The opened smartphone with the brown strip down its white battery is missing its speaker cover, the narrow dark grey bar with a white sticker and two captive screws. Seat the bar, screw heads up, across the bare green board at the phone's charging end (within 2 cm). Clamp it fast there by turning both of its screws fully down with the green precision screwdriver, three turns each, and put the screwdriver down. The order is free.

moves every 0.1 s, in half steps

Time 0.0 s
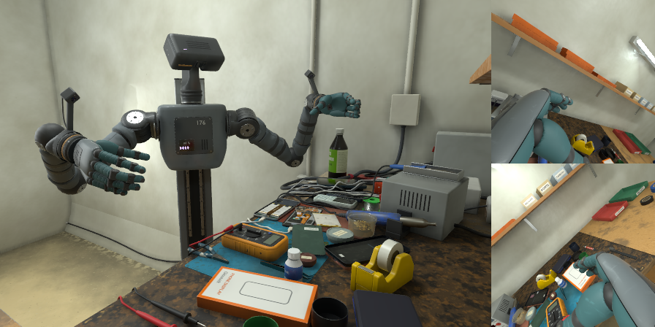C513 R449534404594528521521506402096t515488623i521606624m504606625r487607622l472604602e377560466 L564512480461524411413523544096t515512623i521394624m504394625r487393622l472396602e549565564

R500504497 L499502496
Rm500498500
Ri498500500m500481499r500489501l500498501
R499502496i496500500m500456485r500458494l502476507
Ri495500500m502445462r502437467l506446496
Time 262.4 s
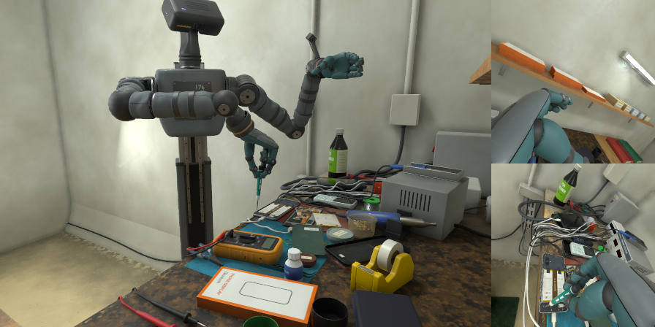C513 R510554461500600506587497549003t514537624i524555626m506553625r490542559l478540553e426508450 L564483480461524411413523544096t515512623i521394624m504394625r487393622l472396602e549536563

R500508500
R500512500
R499514498
R499510496
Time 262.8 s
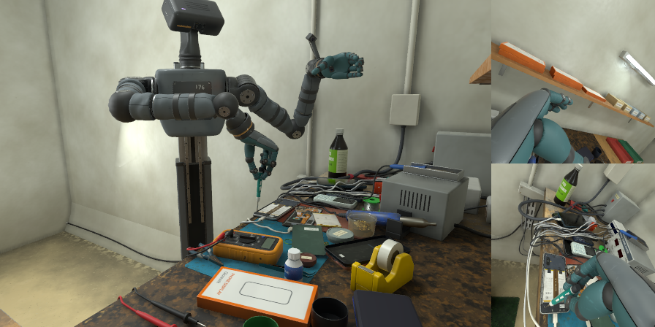C513 R511555461500600506587497549003t514537624i524555626m506553625r490542559l478540553e426509450 L564483480461524411413523544096t515512623i521394624m504394625r487393622l472396602e549536563

hold
Rt500506499i499495498m500498499
Rt500507499
Rt501508498i499494498r500500499
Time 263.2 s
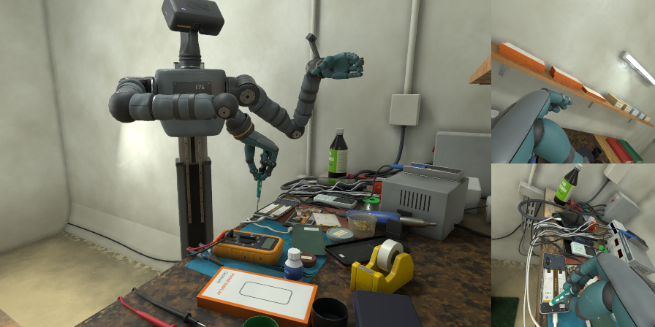C513 R511555461500600506587497549002t514537624i524555626m506553625r490542559l478540553e426509450 L564483480461524411413523544096t515512623i521394624m504394625r487393622l472396602e549536563

R500500497t501507498i499495498l501501499
R499496498t500506498
R499492496t500505498
R499492496r500500501l500499501
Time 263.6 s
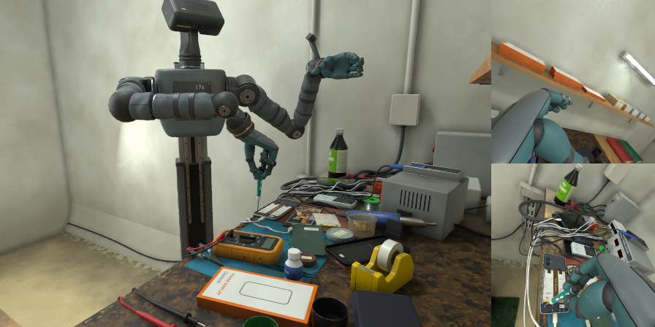C513 R511554461500600506587497549002t514537624i525555626m506553625r490542558l479541552e426508450 L564483480461524411413523544096t515512623i521394624m504394625r487393622l472396602e549536563

Rt501506499i498496499
hold
hold
hold
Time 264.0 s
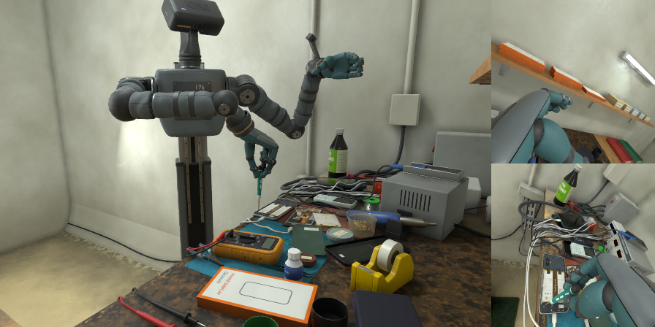C513 R511554461500600506587497549003t515537625i524556626m506553625r490542559l478540553e426508450 L564483480461524411413523544096t515512623i521394624m504394625r487393622l472396602e549536563

R498506494
R496510495
R496512495
R498512497
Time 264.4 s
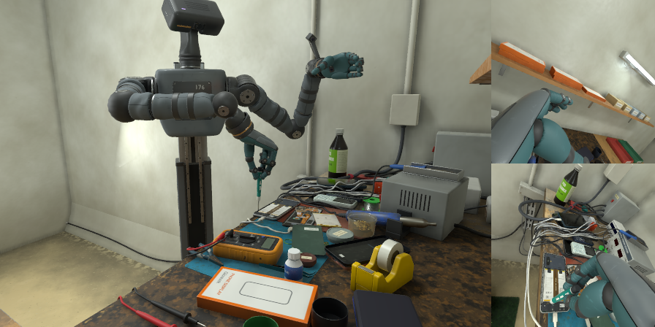C513 R510555461500600506587497549003t515537625i524556626m506553625r490542559l478540553e426509450 L564483480461524411413523544096t515512623i521394624m504394625r487393622l472396602e549536563

R499510496
hold
hold
Rt500507498i499494498
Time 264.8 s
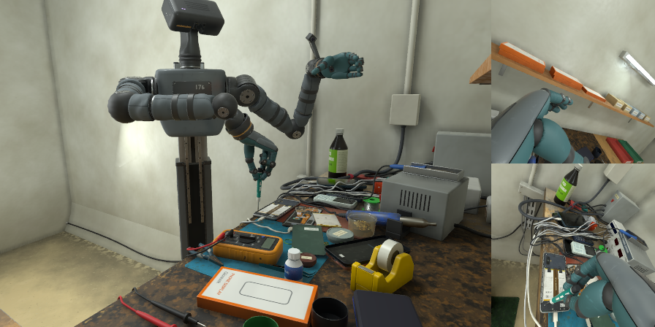C513 R510555461501600506587496549002t515537625i524556626m506553625r490542559l478540553e426509450 L564483480461524411413523544096t515512623i521394624m504394625r487393622l472396602e549536563

Rt500508497m500497499r500500499l500501499
R498502497
R498496497r500500498
R500494497t500506498i498495498
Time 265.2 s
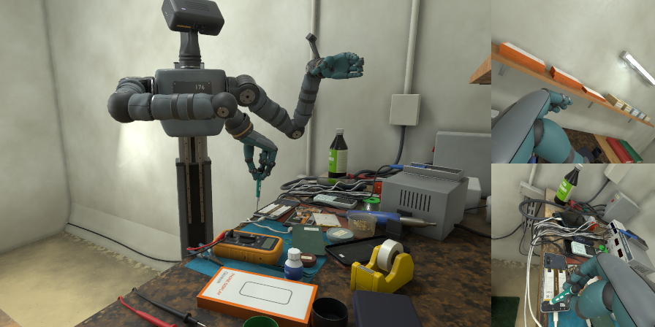C513 R510555461500600506587497549002t514537624i525555626m506553625r490542558l478541552e425509450 L564483480461524411413523544096t515512623i521394624m504394625r487393622l472396602e549536563

R500494497t500505498m500498499r499500500
R500496497r500500501l501500501
Ri499496498
Ri499496499r500500501
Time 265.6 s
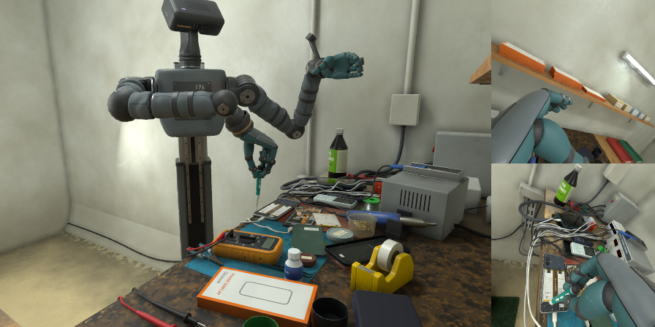C513 R510554461500600506587497549002t514537624i524555626m506553625r490542558l479541553e426508450 L564483480461524411413523544096t515512623i521394624m504394625r487393622l472396602e549536563

hold
hold
R499498496
R499494496t500505499m500499500r500499501l500499501
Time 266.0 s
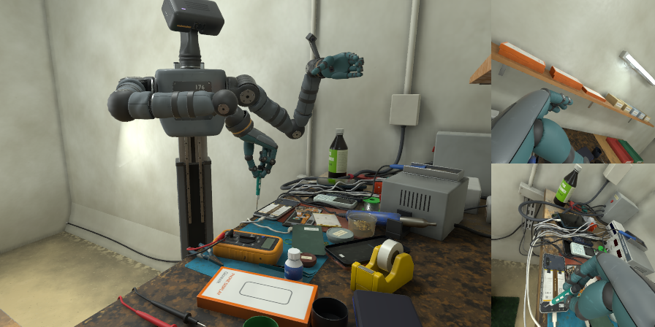C513 R510553461500600506587497549002t514537624i524555626m506553625r490542559l479541553e426508450 L564483480461524411413523544096t515512623i521394624m504394625r487393622l472396602e549536563

R499492496
R500494497
Rr500500501
hold
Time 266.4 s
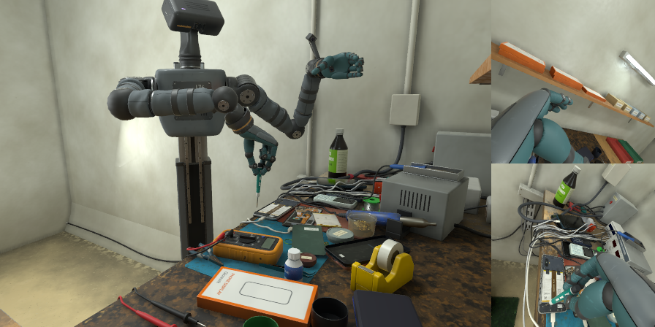C513 R510552461500600506587497549003t514537624i524555626m506553625r490541560l478540554e426507450 L564483480461524411413523544096t515512623i521394624m504394625r487393622l472396602e549536563

hold
R500514497
R500524497
R500522497
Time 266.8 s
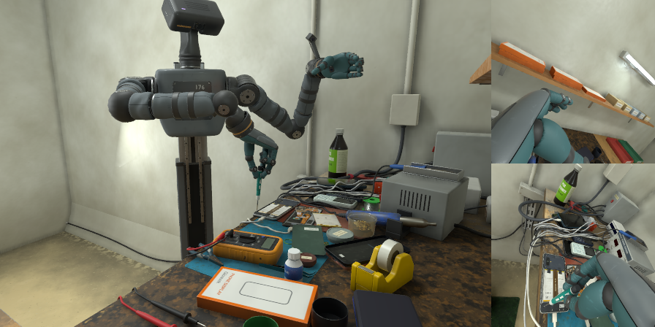C513 R510554461500600506587497549003t514537624i524555626m506553625r490541560l478540554e426508450 L564483480461524411413523544096t515512623i521394624m504394625r487393622l472396602e549536563

R500516497
hold
R499506496
hold
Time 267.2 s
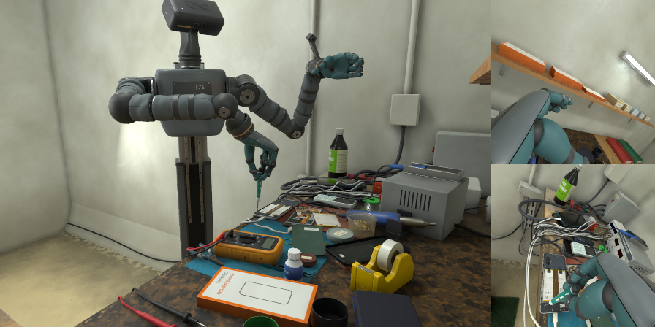C513 R511555461501600506587496549003t514537624i524555626m506553625r490541560l478540554e426509450 L564483480461524411413523544096t515512623i521394624m504394625r487393622l472396602e549536563

Rm500498499
Rt500506498r500500499
R498504497
R498500497
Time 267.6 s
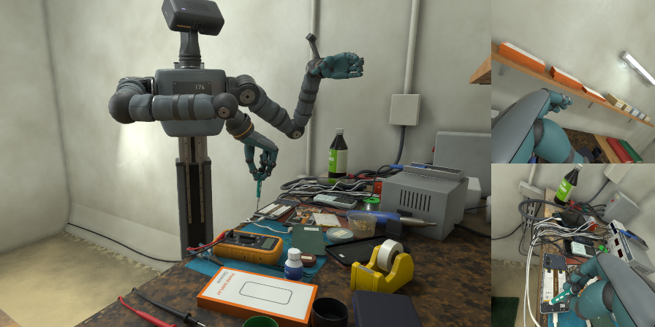C513 R510555461501600506587496549002t514537624i524555626m506553625r490541560l478540554e426509450 L564483480461524411413523544096t515512623i521394624m504394625r487393622l472396602e549536563

R499496496l501500499
R499492496t500505498m500499499
R500492497t500504499
Rr500500501l500500501
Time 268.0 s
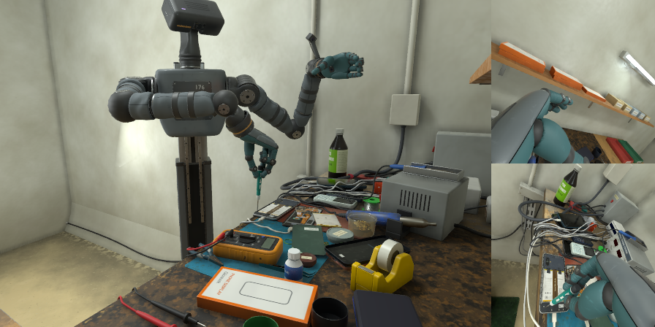C513 R510554461500600506587497549003t514536624i524555626m506553625r490541559l479540553e426509450 L564483480461524411413523544096t515512623i521394624m504394625r487393622l472396602e549536563

Rm500499500
Rt500505499
hold
hold
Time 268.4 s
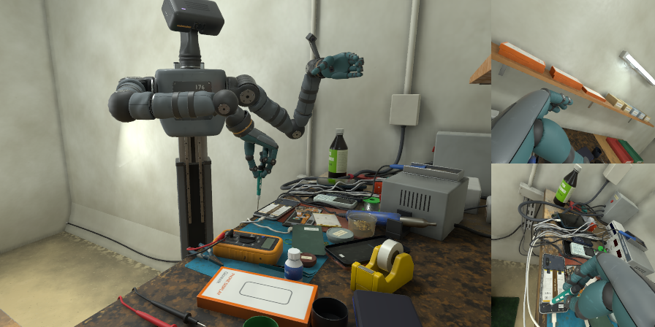C513 R510554461500600506587497549003t514537625i524555626m506553625r490541560l478540555e426508450 L564483480461524411413523544096t515512623i521394624m504394625r487393622l472396602e549536563

R498506497
R497510500
R497514500
R498514497
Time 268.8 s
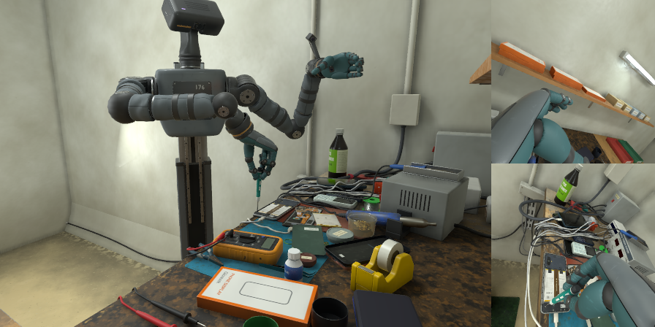C513 R510555461500600506587497549003t514537625i524555626m506553625r490541560l478540555e426509450 L564483480461524411413523544096t515512623i521394624m504394625r487393622l472396602e549536563

R499508496
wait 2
Rt500506498
R499502496i499496498m500498499r500500499
R499498496l500500499
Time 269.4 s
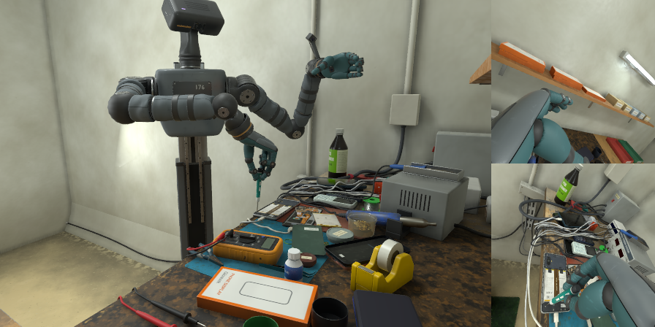C513 R510555461500600506587497549002t514537624i524555626m506553625r490541560l478540555e426510450 L564483480461524411413523544096t515512623i521394624m504394625r487393622l472396602e549536563

R500494497t500505499
R500492497t500504499m500499500
R500494497r500500501l501500501
Rt501505498m500498499
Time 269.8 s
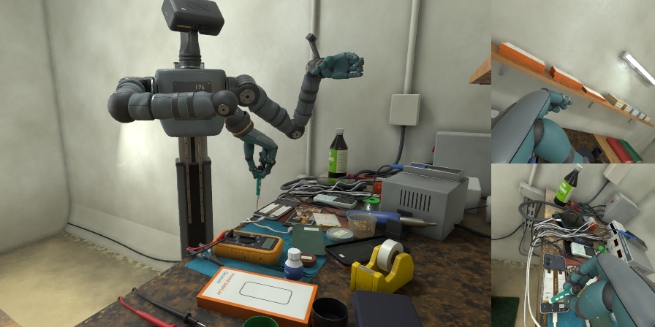C513 R510554461500600506587497549003t514537625i525555626m506553625r490541560l478540554e426509450 L564483480461524411413523544096t515512623i521394624m504394625r487393622l472396602e549536563

hold
hold
hold
R500508493
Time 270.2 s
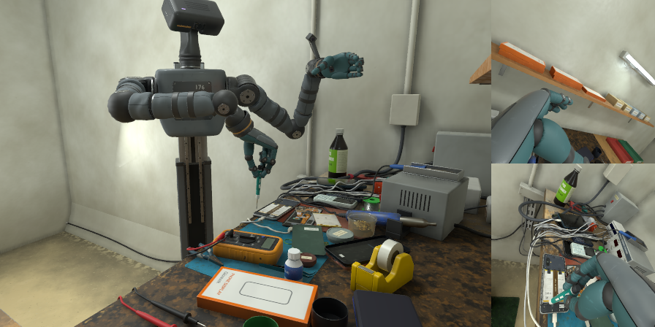C513 R510554461500600506587497549003t514536624i525555626m506553625r490541560l479540555e426509450 L564483480461524411413523544096t515512623i521394624m504394625r487393622l472396602e549536563

R502512489
R502512489
R501512494e497496500
Re499492498
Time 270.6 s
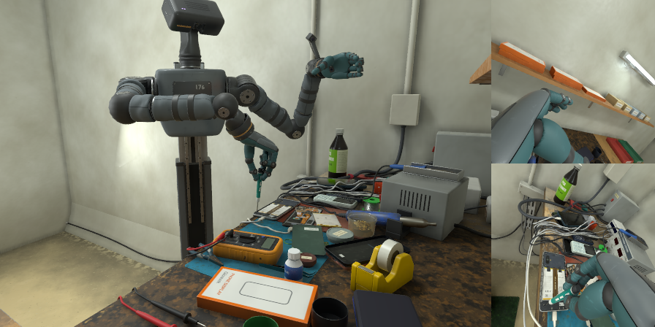C513 R510556460500600506587497549002t514537624i525555626m506553625r490541560l479540555e426509450 L564483480461524411413523544096t515512623i521394624m504394625r487393622l472396602e549536563

hold
hold
R499500496
R499496496
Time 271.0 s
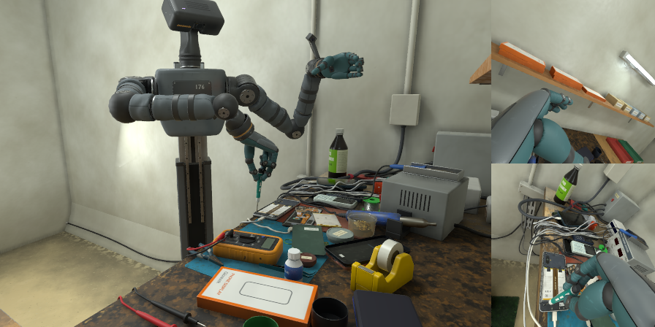C513 R510556460500600506587497549002t514536624i525555626m506553625r490541560l479540555e426509450 L564483480461524411413523544096t515512623i521394624m504394625r487393622l472396602e549536563

R499492496
R500492497
hold
hold
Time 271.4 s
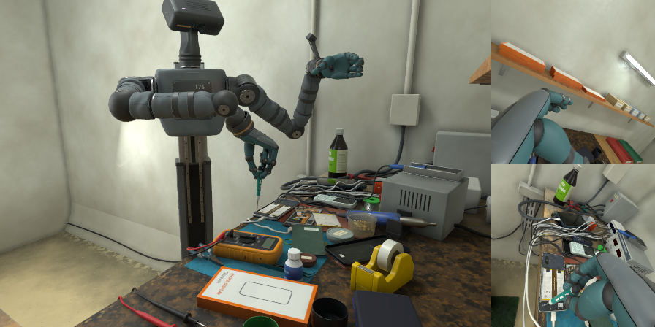C513 R510554460500600506587497549002t514536624i525555626m506553625r490541560l479540555e426508450 L564483480461524411413523544096t515512623i521394624m504394625r487393622l472396602e549536563

hold
R499506498
R499508498
R500512497
R500512497
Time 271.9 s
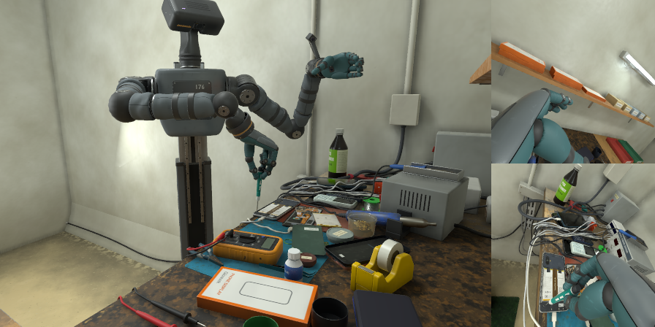C513 R510555460500600506587497549002t514536624i525555626m506553625r490541560l479540555e426509450 L564483480461524411413523544096t515512623i521394624m504394625r487393622l472396602e549536563

R500510497
hold
hold
R498504494500528500500m500499500
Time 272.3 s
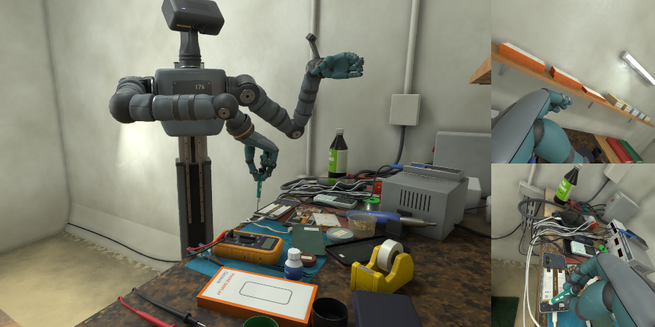C513 R511556461501600506587497549002t514537624i525555626m506553625r490541560l479540555e426509450 L564483480461524411413523544096t515512623i521394624m504394625r487393622l472396602e549536563

R497504492500554500500t500506499
R492504493500564500500r500500499l500500499
R495504494500566500500t501506499m500498499e471454492
R496504495502566499500e486456495
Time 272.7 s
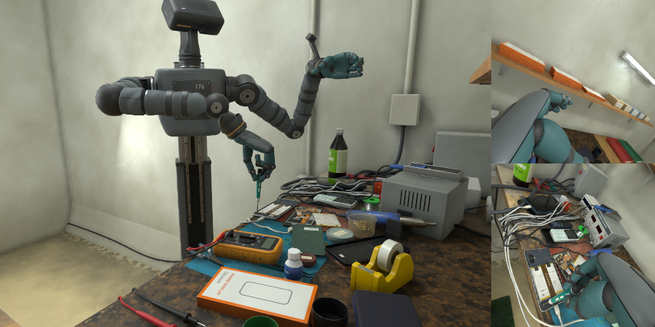C513 R510556460503600505600497506002t514537624i525555626m506553625r490541560l479540554e419503448 L564483480461524411413523544096t515512623i521394624m504394625r487393622l472396602e549536563

R495504496502566499500
R494504495500566500500
R495504494500568500500
R496504495502568499500
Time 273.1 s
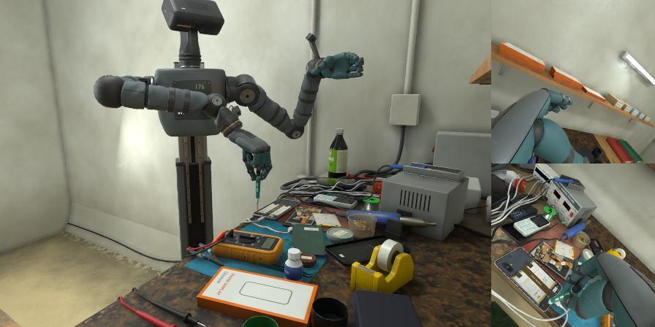C513 R509556459505600503591496458002t514537624i525555626m506553625r490541560l479540554e420500448 L564483480461524411413523544096t515512623i521394624m504394625r487393622l472396602e549536563

R495504496502568499500
R493504498500568500500
R494504499500566500500
R496504498500566500500e561530521
